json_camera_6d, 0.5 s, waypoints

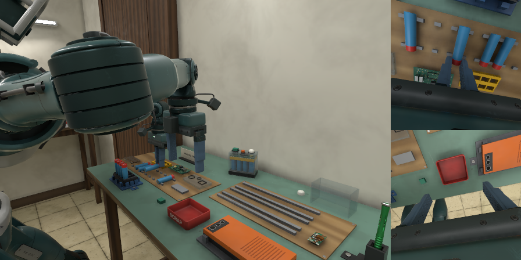R -25 75 564, 3 98 21, 62 15 -77, 99. L -138 129 904, -1 99 15, -62 -12 77, 17. Base. Camera 347, -3 -98 -21
{"right": {"position": [-0.025, 0.075, 0.564], "rotation": [0.781, -0.156, 0.604, 0.623, 0.147, -0.768], "gripper": 0.099}, "left": {"position": [-0.138, 0.129, 0.904], "rotation": [-0.783, 0.083, -0.616, -0.622, -0.123, 0.774], "gripper": 0.017}, "base": [0.000, 0.000, 0.000]}

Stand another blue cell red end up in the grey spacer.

{"right": {"position": [-0.025, 0.075, 0.564], "rotation": [0.781, -0.157, 0.604, 0.623, 0.146, -0.768], "gripper": 0.099}, "left": {"position": [-0.148, 0.101, 0.897], "rotation": [-0.934, 0.225, -0.278, -0.255, 0.128, 0.958], "gripper": 0.010}, "base": [0.000, 0.000, 0.000]}
